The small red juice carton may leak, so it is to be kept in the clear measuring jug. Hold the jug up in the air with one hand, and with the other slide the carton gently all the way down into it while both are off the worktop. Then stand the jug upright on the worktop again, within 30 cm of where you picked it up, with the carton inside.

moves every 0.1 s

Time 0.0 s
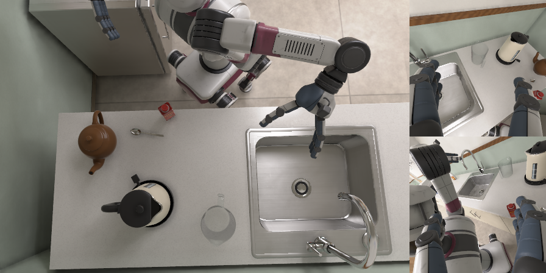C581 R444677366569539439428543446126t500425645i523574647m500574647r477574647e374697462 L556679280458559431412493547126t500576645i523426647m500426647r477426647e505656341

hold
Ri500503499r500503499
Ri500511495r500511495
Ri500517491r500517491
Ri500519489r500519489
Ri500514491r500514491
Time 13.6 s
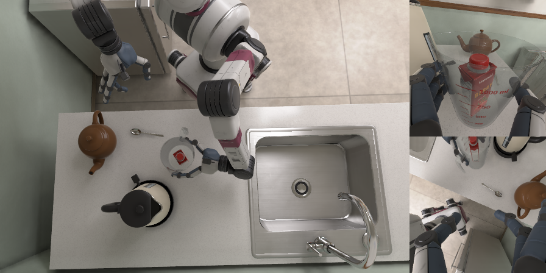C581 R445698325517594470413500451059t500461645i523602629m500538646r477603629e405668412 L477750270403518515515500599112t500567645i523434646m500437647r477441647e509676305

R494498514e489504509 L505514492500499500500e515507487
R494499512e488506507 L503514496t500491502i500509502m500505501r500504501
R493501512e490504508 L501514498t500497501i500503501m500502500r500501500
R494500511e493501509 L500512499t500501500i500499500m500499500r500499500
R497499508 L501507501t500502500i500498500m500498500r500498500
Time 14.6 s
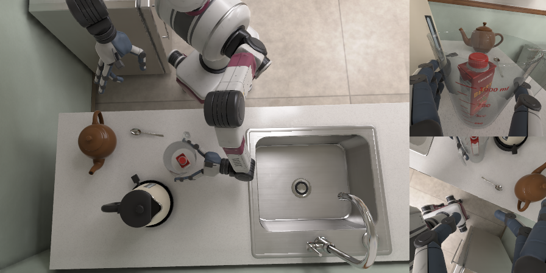C581 R442698332517594470413500451059t500461645i523602629m500538646r477603629e399669418 L478757269403518514514500599126t500576645i523426646m500426647r477428647e513681299

L501499500i500500501
L508498499r500499500
L517495497
L526492496
L533490495
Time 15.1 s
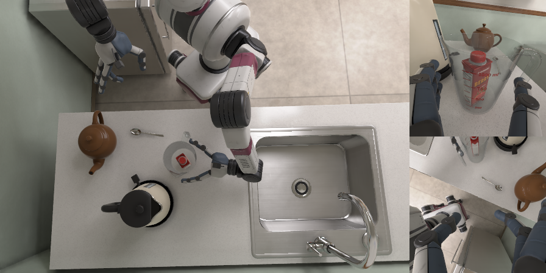C581 R442698332517594470413500451059t500461645i523602629m500538646r477603629e399669418 L487755268403518514514500599126t500576645i523426647m500426647r477426647e518680298

L537490494e530495496
L536490494e533493498
L532491496e525497498
L526492497
L519495497
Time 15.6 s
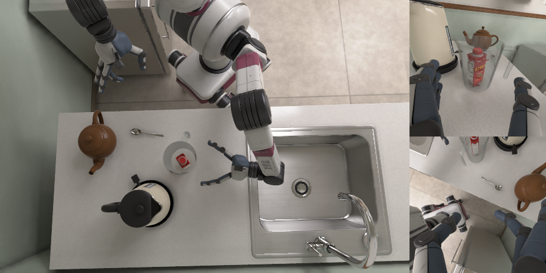C581 R442698332517594470413500451059t500461645i523602629m500538646r477603629e399669417 L504750265403518514514500599126t500576645i523426647m500426647r477426647e531677297

L513497498
L507498499
hold
hold
hold
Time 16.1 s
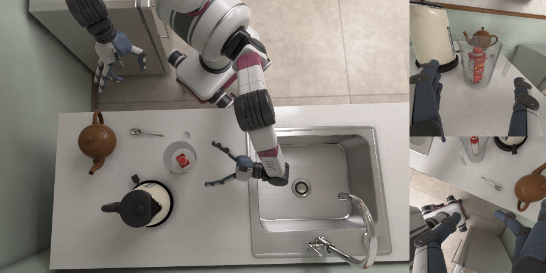C581 R442698332517594470413500451059t500461645i523602629m500538646r477603629e399669417 L506749265403518514514500599126t500576645i523426647m500426647r477426647e533677297

hold
hold
hold
hold
hold
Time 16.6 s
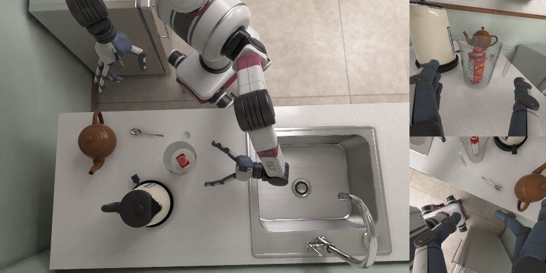C581 R442698332517594470413500451059t500461645i523602629m500538646r477603629e399669417 L506750265403518514514500599126t500576645i523426647m500426647r477426647e533677297

done
